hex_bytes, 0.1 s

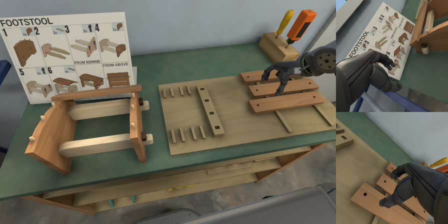R 357 416 416, -4 100 -6, -16 5 98, 64, tips 13 1 105, 20 77 105, 5 77 106, -8 34 55, -18 32 50. L -527 319 313, 0 100 0, -53 0 -85, 42, tips 12 -12 104, 20 -67 105, 6 -67 105, -8 -34 55, -18 -33 50. Base. Head -13 53. Camera 1269, -1 81 59, 100 1 0

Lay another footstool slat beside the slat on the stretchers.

7067AA8697D67DC7FD34780080080080080080080080080080080080080080080080080080080080080078C800800800800800800800800800800800800800800800800800800800800
